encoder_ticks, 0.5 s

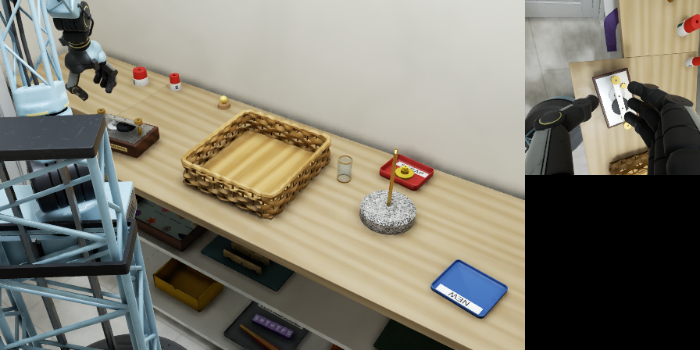R joints -24 15 -19 123 11 27 42, 646 72 1011, 29 3 -96, 68 -71 18, 49, tips 0 -36 176, 30 34 178, 0 37 178, -30 33 178. Torso joints 470. Base. Camera -990 -424 1887, 80 -1 -60, -3 -100 -2
1777,2218,1831,3445,2176,2351,2524,49,0,-36,176,30,34,178,0,37,178,-30,33,178,470,0,0,2048

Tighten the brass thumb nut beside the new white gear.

1735,2095,1804,3541,2101,2299,2589,50,0,-36,175,30,35,178,0,36,178,-30,36,178,470,0,0,2048
